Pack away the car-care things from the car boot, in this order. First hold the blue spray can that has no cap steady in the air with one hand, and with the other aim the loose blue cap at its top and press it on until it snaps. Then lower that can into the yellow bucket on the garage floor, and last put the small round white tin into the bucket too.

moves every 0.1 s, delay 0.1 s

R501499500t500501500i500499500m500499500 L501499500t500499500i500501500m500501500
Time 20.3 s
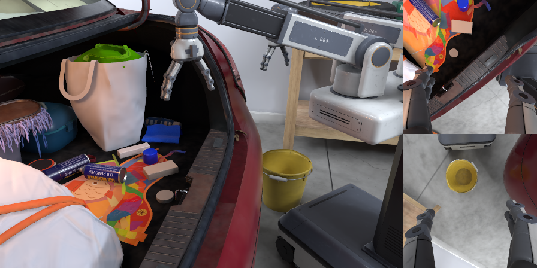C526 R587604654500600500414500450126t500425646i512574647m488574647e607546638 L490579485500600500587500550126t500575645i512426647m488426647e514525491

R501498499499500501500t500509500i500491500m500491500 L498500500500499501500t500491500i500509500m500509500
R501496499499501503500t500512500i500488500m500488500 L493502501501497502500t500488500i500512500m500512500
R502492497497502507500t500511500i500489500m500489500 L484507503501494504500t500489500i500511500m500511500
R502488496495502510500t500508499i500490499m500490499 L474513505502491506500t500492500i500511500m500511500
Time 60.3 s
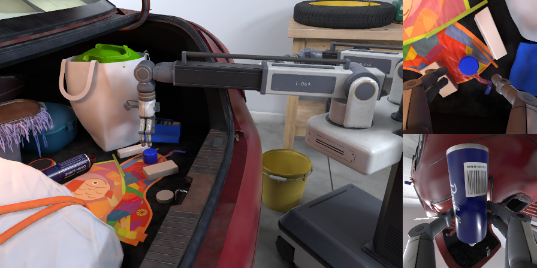C526 R569605628411519459545531416049t500468645i512534647m488533646e639591633 L450637531497600504509497600080t500549645i512452647m488452647e478577527

L500512500499510501500i500505500
L500517500499514501500t500497500i500503500m500504500
L499521499499514500500t500495500i500504500m500504500
L500523500499512500500t500499500i500501500m500502500
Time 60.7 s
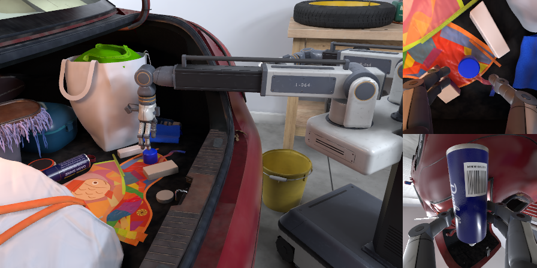C526 R569605628411519459545531416049t500468645i512534647m488533646e639591633 L450642531496600503523498597070t500543645i512457647m488456647e478581528

L500525500500507501500
L500525500500504501500
L500519499
L501512500500500500500
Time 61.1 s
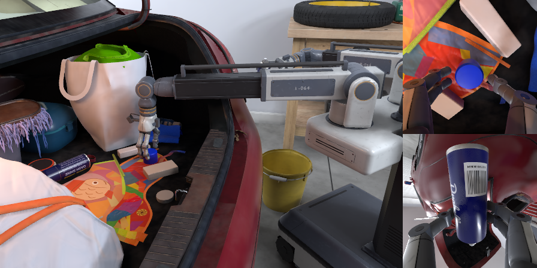C526 R569605628411519459545531416049t500468645i512534647m488533646e639591633 L450653531496600503534499594066t500542645i512458647m488458647e478590528

L501505500
hold
hold
hold
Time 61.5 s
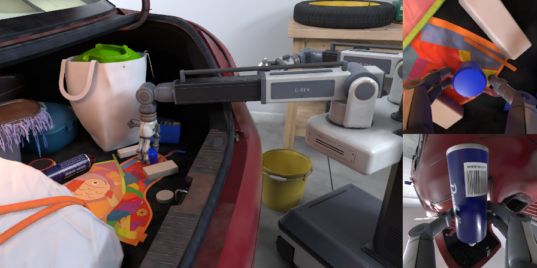C526 R569605628411519459545531416049t500468645i512534647m488533646e639591633 L450656531497600503534499594067t500542645i512458647m488458647e478594528

Lt500495500i500505500m500505500
hold
Lt500495500i500505500m500505500
Lt500495500i500505500m500505500
Lt500495500i500505500m500505500
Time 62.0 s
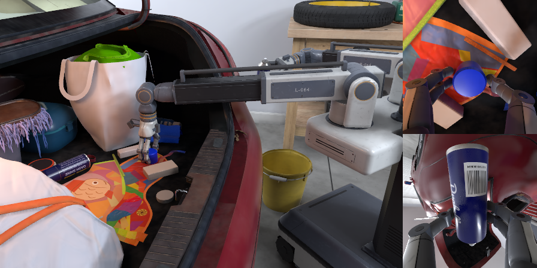C526 R569605628411519459545531416049t500468645i512534647m488533646e639591633 L450656531496600503534499594057t500537645i512463647m488463647e478594528

Lt500495500i500505500m500505500
Lt500495500i500505500m500505500
Lt500496500i500505500m500505500
Lt500500501i500501500m500501500
Lt500491498i500506498m500507498
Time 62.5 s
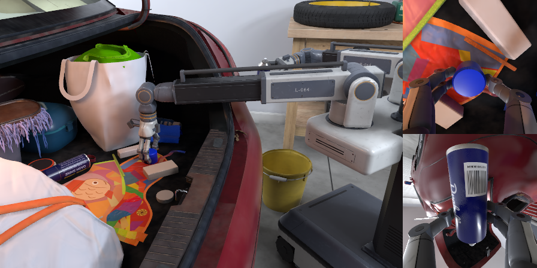C526 R569605628411519459545531416049t500468645i512534647m488533646e639591633 L450656531496600503534499594047t500533645i512468647m488468647e478594528

Lt500481495i500513497m500513497
Lt500475491i500518495m500518495
hold
Lt500477492i500520495m500520495
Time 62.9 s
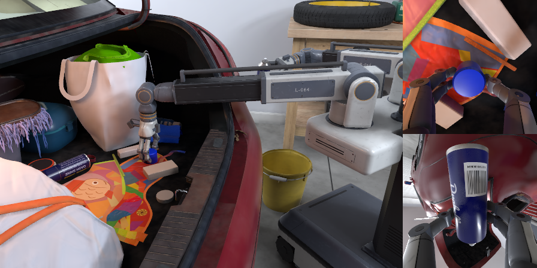C526 R569605628411519459545531416049t500468645i512534647m488533646e639591633 L450656531496600503534499594043t500530645i512469646m488470646e478594528

Lt500478493
hold
Ri500475493m500476494 Lm500518495
L501495500
L501489500
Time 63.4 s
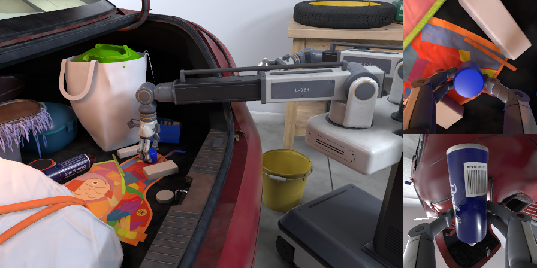C526 R569605628411519459545531416049t500468645i512534647m488533646e639591633 L450656531497600503534499594039t500528644i512471646m488472646e478594528

L503479499
L508469496500501501500
L516461493501502502500
L524457490502504502500
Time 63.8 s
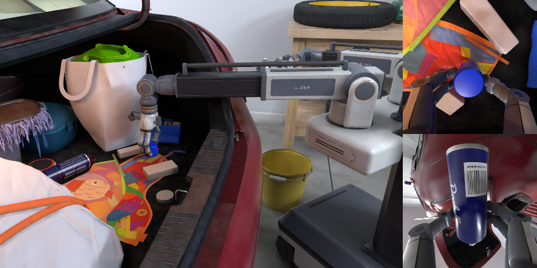C526 R569605628411519459545531416049t500468645i512534647m488533646e639591633 L452647530496600503535499594039t500528644i512471646m488472646e479587527

L531456487503505503500
L536457485503505504500
L539458484503505504500
L539459485503506504500
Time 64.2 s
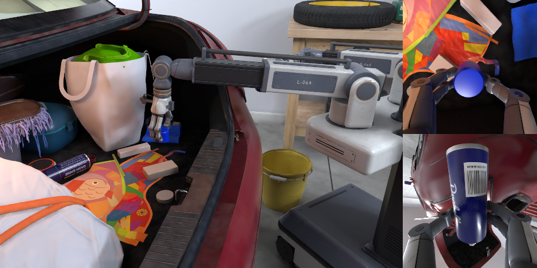C526 R569605628411519459545531416049t500468645i512534647m488533646e639591633 L465630525491599507541497591039t500528644i512471646m488472646e494573521

L539459486503506504500
L539459487503506504500
L540458489503505504500
L539458490503505505500
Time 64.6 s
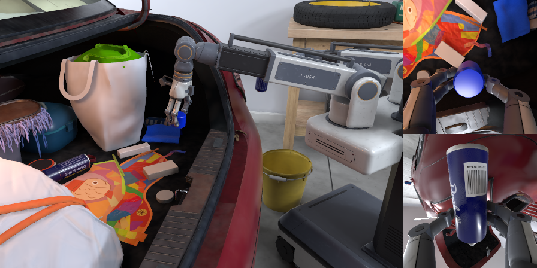C526 R569605628411519459545531416049t500468645i512534647m488533646e639591633 L481613520485598512549497587039t500528644i512471646m488472646e512560514

L539458493503506505500
L539458496503506505500
L540458501503506505500
L539459506504506505500
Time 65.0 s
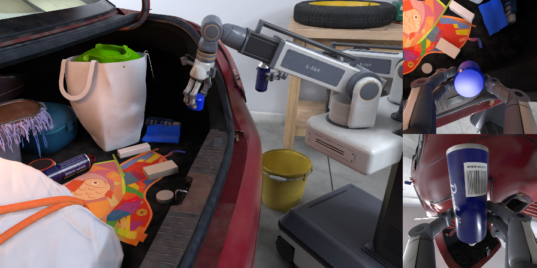C526 R569605628411519459545531416049t500468645i512534647m488533646e639591633 L497596518479596518556497583039t500528644i512471646m488472646e531548509

L538460512504506505500
L537463520504507504500
L535467528503507503500
L531471535503507503500
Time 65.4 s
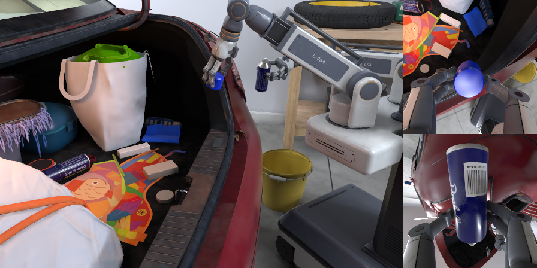C526 R569605628411519459545531416049t500468645i512534647m488533646e639591633 L512580525474593525564498577039t500528644i512471646m488472646e548538510

L528476541503507502500
L526482545503507501500
L524487548502507500500
L523491550502507500500
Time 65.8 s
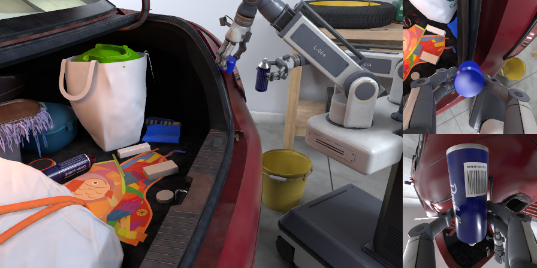C526 R569605628411519459545531416049t500468645i512534647m488533646e639591633 L523571542473592530571497571039t500528644i512471646m488472646e558532520

L522494552502506499500
L522496552502506498500
L523498551501506497500
L524500551501507497500
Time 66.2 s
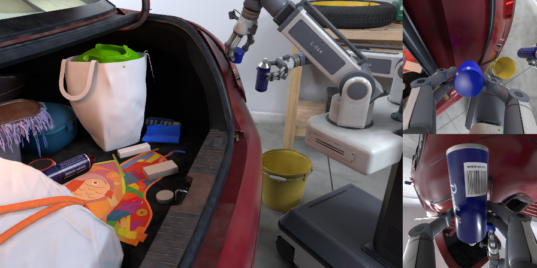C526 R569605628411519459545531416049t500468645i512534647m488533646e639591633 L532570564478592534577495564039t500528644i512471646m488472646e564530535

L525501550501507497500
L527501549501507497500
L530501547501506496500
L532501546501506496500
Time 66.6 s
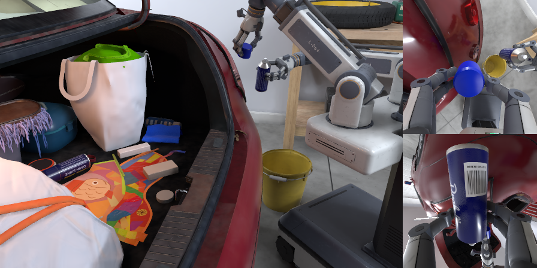C526 R569605628411519459545531416049t500468645i512534647m488533646e639591633 L543570585485592535582492556039t500528644i512471646m488472646e568530550

L534502545501507496500
L536502543501507496500
L535503540500507495500
L532504537500506496500
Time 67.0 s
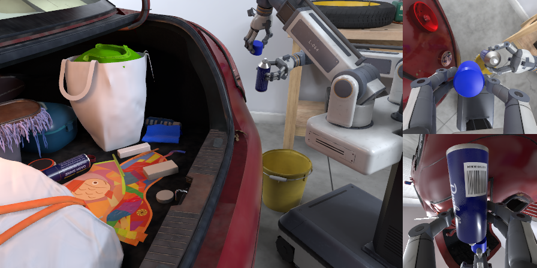C526 R569605628411519459545531416049t500468645i512534647m488533646e639591633 L557572604494593537586487549039t500528644i512471646m488472646e574530565

L526509532501505497500
L520515525501503497500
L512518517
L505519511
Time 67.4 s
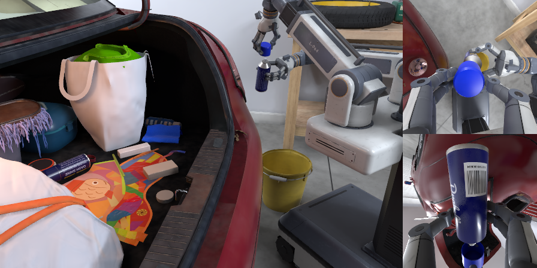C526 R569605628411519459545531416049t500468645i512534647m488533646e639591633 L567577617500593537588483544039t500528644i512471646m488472646e579533576

L502517507
L501512504
L500506502
hold
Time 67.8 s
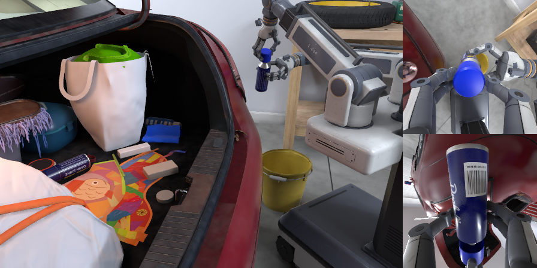C526 R569605628411519459545531416049t500468645i512534647m488533646e639591633 L568583620501593537588482543040t500529644i512471646m488472646e580539579

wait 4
L500499499
hold
hold
L501499499
hold
L501500499
L502503501501501500500
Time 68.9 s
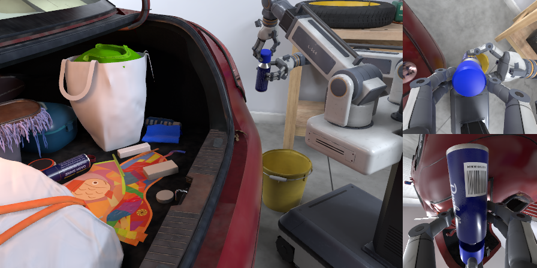C526 R569605628411519459545531416049t500468645i512534647m488533646e639591633 L568584620501593537588482544044t500531645i512469646m488470646e580540579

L503506502
L503510504501500500500
L502512504
L501513505
